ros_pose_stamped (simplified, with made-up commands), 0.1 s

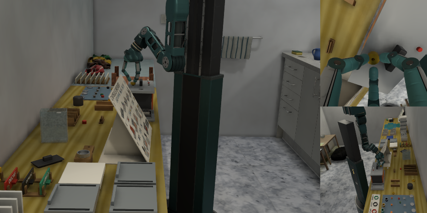R 55 -287 198, 0 0 -100, -66 75 0, 23, tips 0 -18 152, 18 11 153, -17 10 152. Base. Camera 1470 1144 620, -72 -63 -27, -67 75 3
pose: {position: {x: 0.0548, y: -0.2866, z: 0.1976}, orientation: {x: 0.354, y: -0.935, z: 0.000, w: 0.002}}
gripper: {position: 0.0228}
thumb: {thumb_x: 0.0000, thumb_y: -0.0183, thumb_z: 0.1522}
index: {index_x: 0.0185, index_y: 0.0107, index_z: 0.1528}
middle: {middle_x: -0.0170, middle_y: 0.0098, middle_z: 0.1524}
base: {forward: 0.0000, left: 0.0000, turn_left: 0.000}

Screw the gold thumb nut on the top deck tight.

pose: {position: {x: 0.0553, y: -0.2872, z: 0.1991}, orientation: {x: 0.421, y: -0.907, z: 0.000, w: 0.002}}
gripper: {position: 0.0000}
thumb: {thumb_x: 0.0000, thumb_y: -0.0120, thumb_z: 0.1491}
index: {index_x: 0.0083, index_y: 0.0049, index_z: 0.1482}
middle: {middle_x: -0.0078, middle_y: 0.0045, middle_z: 0.1477}
base: {forward: -0.0002, left: 0.0000, turn_left: 0.000}
